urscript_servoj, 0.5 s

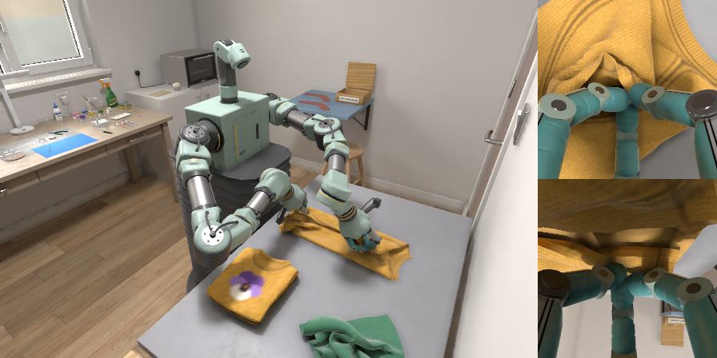R joints 62 40 -77 139 -138 74 105, 338 -2 811, 8 64 -76, -88 41 25, 0, tips 0 -9 144, 0 7 141, -5 -2 141. L joints 92 -18 -109 52 -141 107 32, 609 -76 819, 40 36 -84, 92 -17 36, 0, tips 0 10 144, 4 -4 142, -6 -4 142. Torso joints 255. Base. Camera 789 -846 1483, -50 71 -50, 82 57 -2
servoj([1.0787, 0.6924, -1.3426, 2.4184, -2.4019, 1.2866, 1.8317]) # right
rq_move(255) # right
set_thumb([0.000, -0.009, 0.144]) # right
set_index([0.000, 0.007, 0.141]) # right
set_middle([-0.005, -0.002, 0.141]) # right
servoj([1.6049, -0.3075, -1.9001, 0.9028, -2.4578, 1.8696, 0.5557]) # left
rq_move(255) # left
set_thumb([0.000, 0.010, 0.144]) # left
set_index([0.004, -0.004, 0.142]) # left
set_middle([-0.006, -0.004, 0.142]) # left
set_torso([0.255])
set_base([0.000, 0.000, 0.0000])

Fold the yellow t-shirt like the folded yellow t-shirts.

servoj([1.0766, 0.7321, -1.3305, 2.4331, -2.3734, 1.2749, 1.8105]) # right
rq_move(165) # right
set_thumb([0.000, -0.033, 0.146]) # right
set_index([0.028, 0.018, 0.146]) # right
set_middle([-0.029, 0.016, 0.146]) # right
servoj([1.5965, -0.3343, -1.9022, 0.8616, -2.4550, 1.8654, 0.5449]) # left
rq_move(162) # left
set_thumb([0.000, 0.034, 0.147]) # left
set_index([0.030, -0.017, 0.146]) # left
set_middle([-0.028, -0.017, 0.147]) # left
set_base([0.000, 0.000, 0.0002])
